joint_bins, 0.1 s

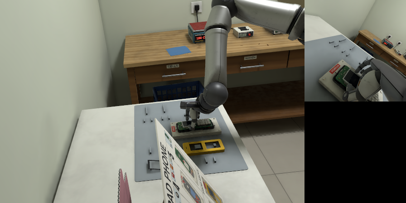R joints 116 45 29 119 64 80 2, 431 -278 848, 30 -5 -95, -16 -99 0, 23, tips 14 14 91, 14 62 92, 6 38 52, -8 37 47. Torso joints 779. Base. Camera 696 491 1418, -16 -85 -50, -97 24 -9

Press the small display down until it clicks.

129 128 128 129 129 129 127 74 128 128 128 128 128 128 128 127 130 128 128 130 128 128 128 128
